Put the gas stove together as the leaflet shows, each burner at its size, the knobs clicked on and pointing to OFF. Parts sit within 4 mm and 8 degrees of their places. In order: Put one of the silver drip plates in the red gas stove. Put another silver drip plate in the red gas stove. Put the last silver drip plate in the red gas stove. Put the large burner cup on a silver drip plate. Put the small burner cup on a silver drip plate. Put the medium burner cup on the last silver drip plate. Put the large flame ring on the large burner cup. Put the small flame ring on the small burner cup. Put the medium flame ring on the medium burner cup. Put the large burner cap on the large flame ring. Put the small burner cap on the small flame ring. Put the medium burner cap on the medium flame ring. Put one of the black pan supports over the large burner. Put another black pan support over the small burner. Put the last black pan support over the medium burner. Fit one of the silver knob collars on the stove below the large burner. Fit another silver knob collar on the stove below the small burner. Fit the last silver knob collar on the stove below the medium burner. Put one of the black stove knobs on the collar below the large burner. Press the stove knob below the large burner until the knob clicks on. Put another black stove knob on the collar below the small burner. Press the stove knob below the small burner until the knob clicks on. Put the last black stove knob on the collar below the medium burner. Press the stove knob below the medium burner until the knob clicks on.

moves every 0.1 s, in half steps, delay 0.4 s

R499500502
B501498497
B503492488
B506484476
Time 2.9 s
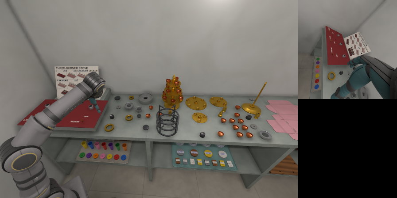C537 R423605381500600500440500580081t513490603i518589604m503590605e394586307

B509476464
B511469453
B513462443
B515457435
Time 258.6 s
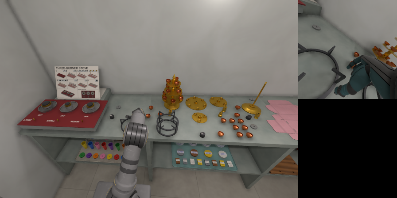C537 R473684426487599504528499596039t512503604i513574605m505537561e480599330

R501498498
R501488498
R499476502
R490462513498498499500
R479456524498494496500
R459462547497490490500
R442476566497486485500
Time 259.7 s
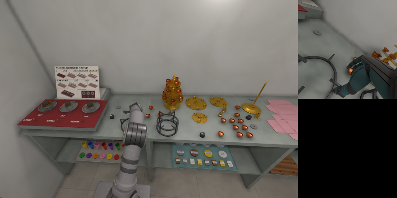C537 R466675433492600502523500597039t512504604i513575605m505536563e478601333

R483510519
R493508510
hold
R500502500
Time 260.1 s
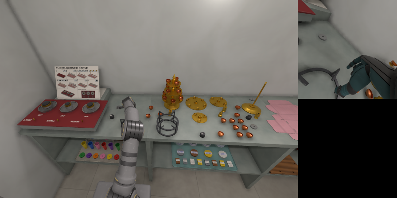C537 R458676443499600500518500598039t512504604i513575605m505536563e475608341

hold
hold
hold
hold
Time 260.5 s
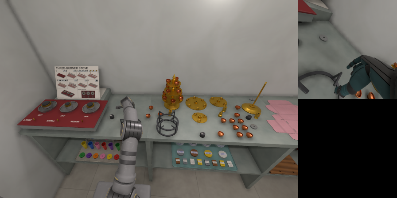C537 R456677444499600500517500598039t512504604i513575605m505536563e473611344

R500508500
R500518500498498499500
R500528500
R500532500
R500528500
R503520500
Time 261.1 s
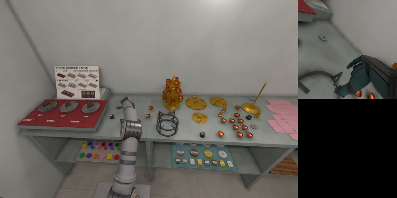C537 R456678444499600500517500599039t512504604i513575605m505536563e473611344

R503510500
hold
hold
R500498500
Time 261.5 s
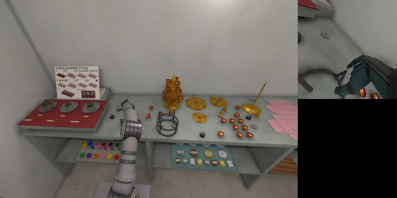C537 R456683444500600500516500599039t512504604i513575605m505536563e472612345

hold
Rt500504500i500496500
R500498500t500506500i500494500
Ri500494500
Rt500505500i500494500
Rt500504500i500495500
R500500500t500504500i500495500
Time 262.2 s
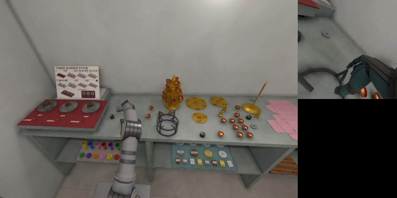C537 R456684444500600500516500599038t512504604i513574605m505536563e472613346

Rt500504500i500495500
Rt500502500i500497500
Rt501510499i501490499m500500498
Rt502518497i502483496m500500497
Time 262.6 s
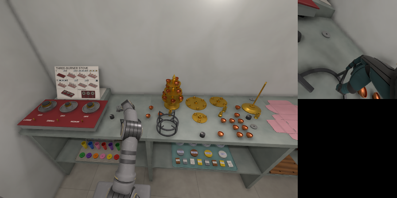C537 R456684444500600500516500599028t512510604i513567605m505536563e472613346

Rt502520496i502480495
Rt502521496i503479495m500500497
Rm500500497
hold
Rm500500497
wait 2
R501496498t502522495i501480495m500500498
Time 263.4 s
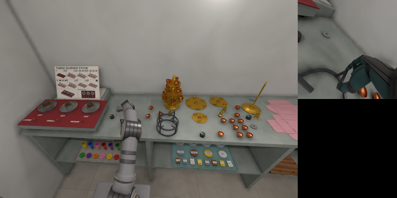C537 R456684444500600500516500599025t513513604i514563605m506536558e472613346

R500494500
R500492500
R502488501t502521496m500501498
R503486500
R503484500
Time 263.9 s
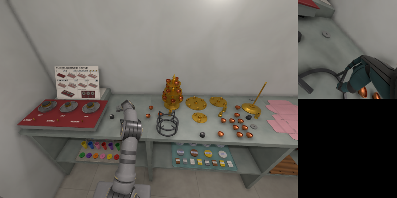C537 R456684444500600500516500599025t513513604i514563605m506536555e472613346

R501486498
R501488498
R501490498
hold
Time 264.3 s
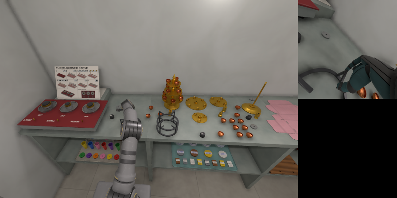C537 R456682445500600500516500599025t513513604i513563605m506537553e472612345

hold
hold
hold
hold
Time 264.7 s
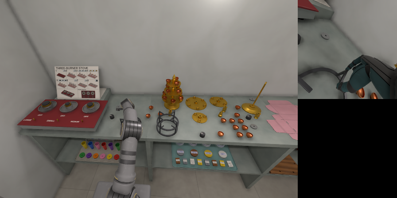C537 R456681444500600500516500599025t513513605i513563605m506537553e472612345

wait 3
Rt502532490i503470490
Rt503539486i505463485
Rt504540485i507463485
Rt503541484i507462484
R501496498i507462483
R501492498
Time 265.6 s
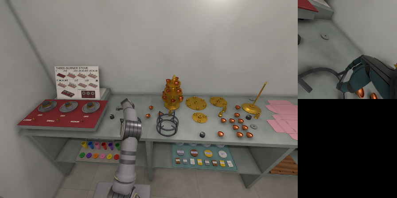C537 R456681444500600500516500599025t513513605i511563605m506537553e472612345

R501490498
R501486498
R503484500
R503482500
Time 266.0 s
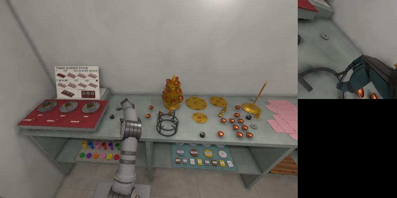C537 R456681444500600500516500599024t512513605i512563605m506537553e472611345

R501482498
R501482498
R500484500
R500486500
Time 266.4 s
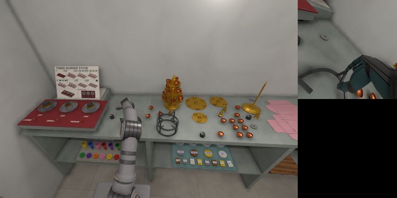C537 R456679444500600500516500599024t512513605i513563605m506537553e472611344

hold
hold
hold
R501490498
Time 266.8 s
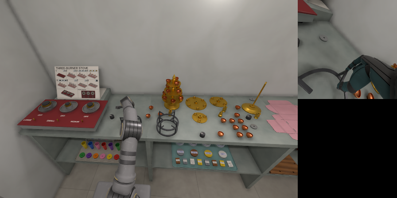C537 R456676444500600500516500599024t512513605i513563605m506537553e472610344

R501480498
R500462497497496500500
R497446498497492500500
R489430494497484500500
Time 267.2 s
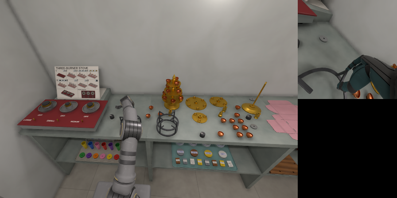C537 R456675444500600500516500599024t512513605i513563605m506537553e472610344

R482418491499476502500
R470412487496470502500
R461410482496466502500
R450414479496464502500
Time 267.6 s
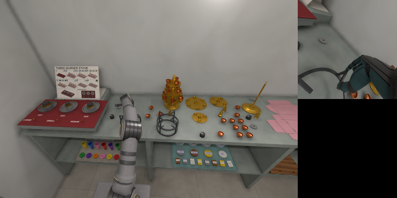C537 R455670444500600499514501599024t512513605i513563605m506537553e473609343

R444418477496464502500
R443428476494466501500
R444438477494470501500
R450450479496476502500
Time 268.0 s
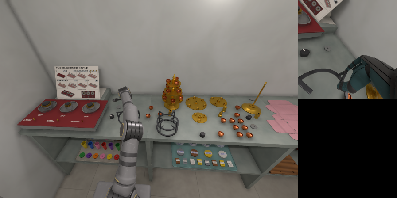C537 R450655442500600498498502600024t512513605i513563605m506537553e474607341

R456458481497484500500
R467468484497490500500
R474476488
R486484492
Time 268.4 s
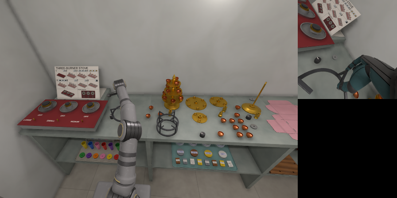C537 R439641438500600496475504597024t512513605i513563605m506537553e471607341

R494490495
hold
hold
hold
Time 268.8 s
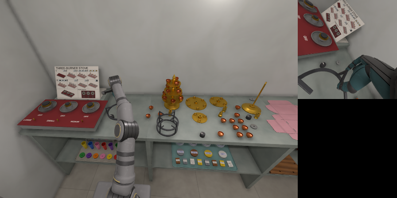C537 R433636435500600495469505595024t512513605i513563605m506537553e468607342

Rt506541483
B501503500
B503509500
B505516500
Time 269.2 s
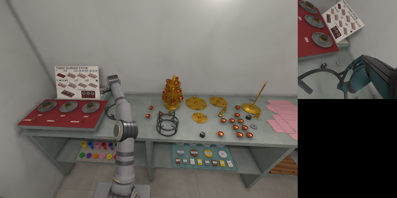C537 R432635435500600495469505595024t512513605i513563605m506537553e468607341

B507523500
B509529500
B511535500
B513540500
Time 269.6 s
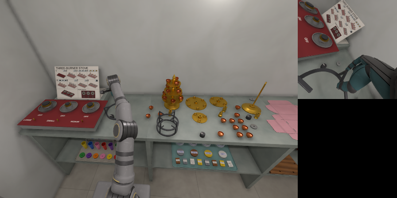C537 R431635435500600495469505595024t513513605i513563605m506537553e466607342

B515546500
B516551500
B518555499
B519559499
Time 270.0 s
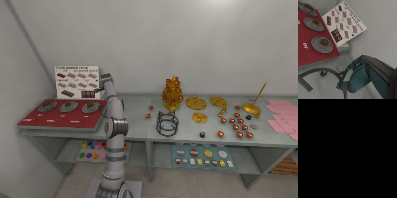C537 R420635440500600495469505595024t513514605i513563605m506537553e455607347

B520562500
B521565500
Rt503541484 B521567500
B522569500
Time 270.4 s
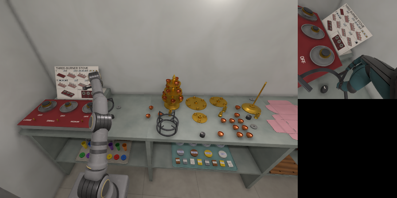C537 R399635449500600495469505595024t513514605i513563605m506537553e434607356

B522570500
B523570499
B522569499
B522568500
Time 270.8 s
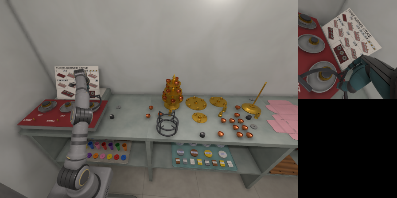C537 R372635461500600495469505595024t513513605i512563605m506537553e407607367

B521567500
B521565500
B520562500
B518558500
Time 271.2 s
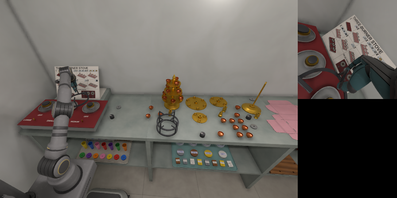C537 R343635473500600495469505595024t512513605i513563605m506537553e378607379

B517554500
B516550499
B514545499
B512539500
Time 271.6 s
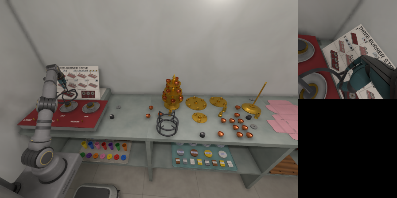C537 R316635485500600495469505595024t512513605i513563605m506537553e351607391

B511534500
B509528500
B507521500
B505514500
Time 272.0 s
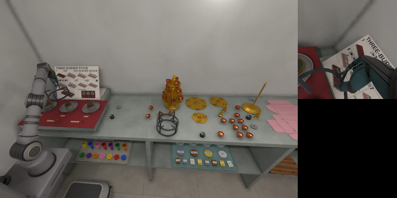C537 R295635494500600495469505595024t512513605i513563605m506537553e330607400

R505496496500500500500 B503508500
R502498497e506502499
Re504504501
hold
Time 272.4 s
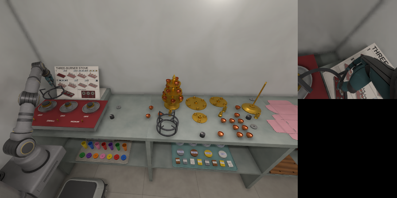C537 R283635499500600495469505595024t512513605i513563605m506537553e318607405

hold
hold
hold
hold
